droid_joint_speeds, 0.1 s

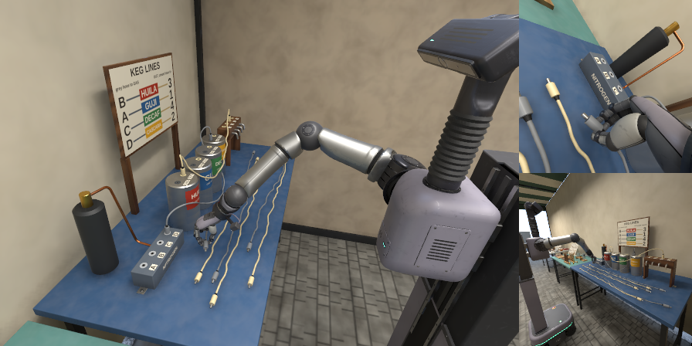R joints 104 28 38 81 -110 -20 61, 618 -115 62, 2 0 -100, 96 26 2, 9, tips 12 27 105, 20 50 106, 5 47 105, -9 36 47. Torso joints 740. Base. Camera 344 561 726, 14 -87 -48, -98 -18 5

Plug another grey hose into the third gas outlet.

[0.13, 0.25, 0.35, 0.19, 1.23, -0.25, -2.23, 1.00, 0.000, 0.000, 0.000, 0.000, 0.000, 0.000, 0.000, 0.000, 0.000, 0.000, 0.000, 0.000, 0.000, 0.000, 0.000, 0.00]
